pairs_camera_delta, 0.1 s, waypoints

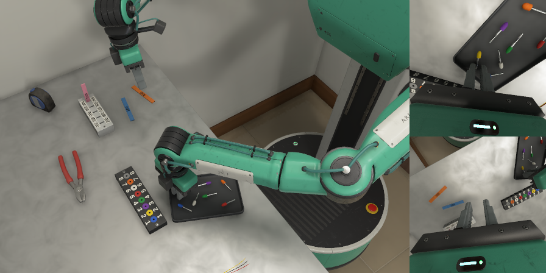R -169 -146 1113, 18 67 72, 29 66 -69, 24. L -71 147 1122, 0 60 80, 69 58 -43, 11. Camera 1809, 0 -60 -80

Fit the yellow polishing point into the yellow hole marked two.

R: position x=+0 y=+0 z=+0 rotation rx=+0.3 ry=-0.8 rz=-0.2 | L: position x=+0 y=+3 z=+4 rotation rx=+0.1 ry=+0.5 rz=+0.5 grip=+1
